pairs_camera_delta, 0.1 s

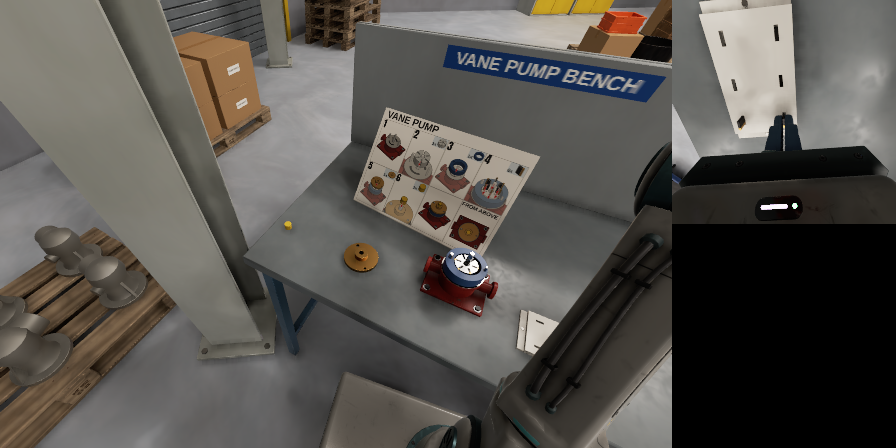R 569 250 610, -1 68 73, 48 -64 60, 3. Base. Camera 1516, 0 -68 -74

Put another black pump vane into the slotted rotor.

position x=-1 y=-18 z=-17 rotation rx=+0.0 ry=-1.3 rz=-1.5 grip=-3 | base forward=+0 left=+0 turn_left=+0.0
